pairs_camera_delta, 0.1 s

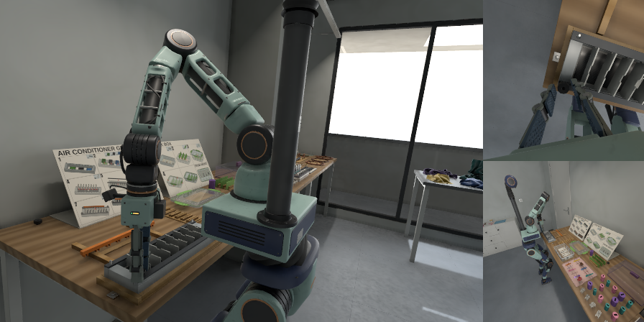R -237 250 631, -8 98 17, -7 -18 98, 36. Base. Camera 1211, 8 -98 -17

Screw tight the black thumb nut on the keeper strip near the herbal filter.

rotation rx=+1.3 ry=-16.2 rz=-2.9 grip=-36 | base forward=+0 left=+0 turn_left=+0.0
